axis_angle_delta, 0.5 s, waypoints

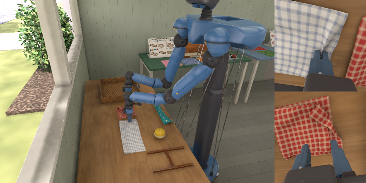R 506 -271 90, 14 9 -99, 1 -100 -9, 40. L 520 -80 17, 0 2 -100, -7 -100 -2, 2. Base. Camera 701 1114 929, -18 -86 -48, -98 21 -2

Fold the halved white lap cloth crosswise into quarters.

right position: 0.0 0.0 0.0
left position: 0.0 1.9 3.9; rotation: -0.99 0.12 0.00 3.3; gripper: 0.4
base: 0.0 0.0 0.0
